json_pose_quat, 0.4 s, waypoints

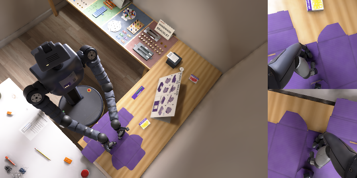R 638 -59 23, 44 60 -66, 0 -74 -67, 7, tips 17 29 105, 19 59 103, 6 43 70, -10 41 61, -21 40 56. L 633 27 24, 51 -55 -67, 9 -74 67, 7, tips 17 -30 105, 19 -62 103, 6 -43 69, -10 -41 62, -21 -40 56. Base. Camera 702 -129 1683, -18 32 -93, 71 70 10
{"right": {"position": [0.638, -0.059, 0.023], "rotation": [0.352, -0.908, 0.081, -0.212], "gripper": 0.007, "thumb": [0.017, 0.029, 0.105], "index": [0.019, 0.059, 0.103], "middle": [0.006, 0.043, 0.070], "ring": [-0.010, 0.041, 0.061], "little": [-0.021, 0.040, 0.056]}, "left": {"position": [0.633, 0.027, 0.024], "rotation": [0.337, 0.903, 0.135, 0.232], "gripper": 0.007, "thumb": [0.017, -0.030, 0.105], "index": [0.019, -0.062, 0.103], "middle": [0.006, -0.043, 0.069], "ring": [-0.010, -0.041, 0.062], "little": [-0.021, -0.040, 0.056]}, "base": [0.000, 0.000, 0.000]}

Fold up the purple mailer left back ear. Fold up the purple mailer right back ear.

{"right": {"position": [0.625, -0.063, 0.057], "rotation": [0.358, -0.908, 0.084, -0.201], "gripper": 0.017, "thumb": [0.017, 0.024, 0.106], "index": [0.017, 0.069, 0.108], "middle": [0.006, 0.043, 0.072], "ring": [-0.010, 0.039, 0.065], "little": [-0.021, 0.040, 0.058]}, "left": {"position": [0.621, 0.029, 0.056], "rotation": [0.345, 0.901, 0.137, 0.223], "gripper": 0.019, "thumb": [0.017, -0.024, 0.107], "index": [0.016, -0.074, 0.110], "middle": [0.006, -0.043, 0.074], "ring": [-0.010, -0.042, 0.064], "little": [-0.021, -0.040, 0.058]}, "base": [0.000, 0.000, 0.001]}
